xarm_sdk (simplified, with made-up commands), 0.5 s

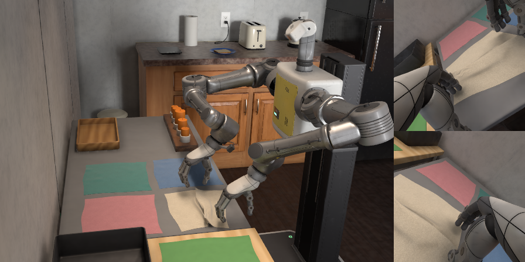R 528 197 52, 0 0 -100, 100 -1 0, 49, tips 13 18 134, 25 84 135, 7 84 135, -11 84 131. L 438 400 36, -5 0 -100, -100 0 5, 79, tips 11 -4 134, 25 -98 136, 6 -99 135, -11 -99 132. Base. Camera 862 1627 853, -21 -90 -38, -98 22 3
right.set_servo_cartesian([528.4, 197.3, 52.3, 179.8, 0.2, 89.6])
right.set_gripper_position(403)
right.move_thumb(13.2, 18.2, 134.3)
right.move_index(24.7, 83.6, 135.4)
right.move_middle(6.7, 83.6, 135.4)
right.move_ring(-11.5, 84.3, 131.3)
left.set_servo_cartesian([437.5, 400.3, 36.3, 176.9, 0.1, -90.2])
left.set_gripper_position(647)
left.move_thumb(10.9, -3.5, 134.1)
left.move_index(24.9, -98.2, 135.7)
left.move_middle(6.3, -99.1, 135.3)
left.move_ring(-11.2, -98.8, 131.8)
base.move(0.0, 0.0, 0.0)

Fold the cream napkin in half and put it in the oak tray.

right.set_servo_cartesian([528.4, 197.3, 52.2, 179.8, 0.2, 89.6])
right.set_gripper_position(402)
right.move_thumb(13.5, 18.2, 134.4)
right.move_index(25.2, 83.6, 135.0)
right.move_middle(6.9, 83.6, 134.9)
right.move_ring(-11.4, 83.8, 131.2)
left.set_servo_cartesian([436.6, 400.5, 18.5, 176.8, 0.1, -90.2])
left.set_gripper_position(644)
left.move_thumb(10.5, -3.6, 134.1)
left.move_index(24.9, -98.4, 135.6)
left.move_middle(6.2, -98.4, 135.9)
left.move_ring(-11.2, -99.0, 131.8)
